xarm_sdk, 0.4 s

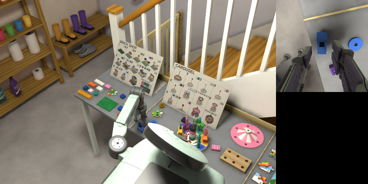R 560 463 85, 0 0 -100, 95 -31 0, 42. Base. Camera -407 -286 1448, 59 45 -67, 56 -82 -6
arm.set_servo_cartesian([559.7, 463.2, 85.3, -179.9, 0.2, 72.1])
arm.set_gripper_position(294)
base.move(0.0, 0.0, 0.0)

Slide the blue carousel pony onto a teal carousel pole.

arm.set_servo_cartesian([559.2, 464.3, 50.0, -179.9, -0.5, 71.7])
arm.set_gripper_position(238)
base.move(0.0, 0.1, 0.0)
